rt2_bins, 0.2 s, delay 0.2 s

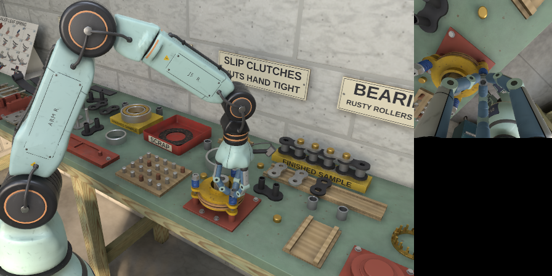R 336 -287 112, 0 -1 -100, -99 -16 0, 11, tips 0 -14 146, 12 7 147, -12 7 146. Base. Camera -337 -685 707, 71 51 -49, 59 -81 0

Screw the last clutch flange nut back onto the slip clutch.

0 128 128 128 128 128 82 255 128 128 128 129 128 129 127 127 129 128 128 128
